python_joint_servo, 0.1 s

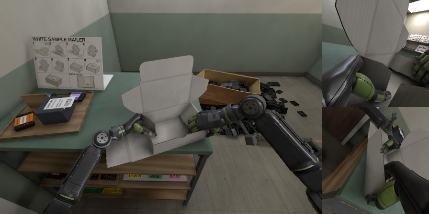R joints 39 41 -31 105 81 -79 -53, 466 -154 885, 23 6 -97, 2 100 7, 44, tips 18 17 124, 21 73 125, 4 78 125, -13 87 122, -28 84 109. L joints 15 18 -17 94 84 -39 -6, 520 41 872, 8 -90 -44, -91 11 -40, 76, tips 27 -5 125, 21 -97 126, 4 -95 125, -12 -91 122, -27 -91 108. Torso joints 382. Base. Head 1 42. Camera 103 1 1358, 74 2 -67, 2 -100 0
right.servo_j([0.674, 0.716, -0.540, 1.837, 1.408, -1.378, -0.919])
right.gripper.move(0.044)
right.move_thumb(0.018, 0.017, 0.124)
right.move_index(0.021, 0.073, 0.125)
right.move_middle(0.004, 0.078, 0.125)
right.move_ring(-0.013, 0.087, 0.122)
right.move_little(-0.028, 0.084, 0.109)
left.servo_j([0.266, 0.322, -0.293, 1.647, 1.470, -0.684, -0.098])
left.gripper.move(0.076)
left.move_thumb(0.027, -0.005, 0.125)
left.move_index(0.021, -0.097, 0.126)
left.move_middle(0.004, -0.095, 0.125)
left.move_ring(-0.012, -0.091, 0.122)
left.move_little(-0.027, -0.091, 0.108)
torso.move(0.382)
base.move(0.000, 0.000, 0.000)
head.move(0.021, 0.733)

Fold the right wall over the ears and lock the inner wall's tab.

right.servo_j([0.667, 0.710, -0.541, 1.828, 1.411, -1.366, -0.943])
right.gripper.move(0.029)
right.move_thumb(0.016, 0.027, 0.123)
right.move_index(0.021, 0.071, 0.125)
right.move_middle(0.004, 0.076, 0.124)
right.move_ring(-0.013, 0.086, 0.122)
right.move_little(-0.028, 0.083, 0.109)
left.servo_j([0.256, 0.312, -0.299, 1.641, 1.464, -0.674, -0.125])
left.gripper.move(0.084)
left.move_thumb(0.015, 0.004, 0.124)
left.move_index(0.021, -0.096, 0.125)
left.move_ring(-0.012, -0.092, 0.122)
left.move_little(-0.028, -0.093, 0.108)
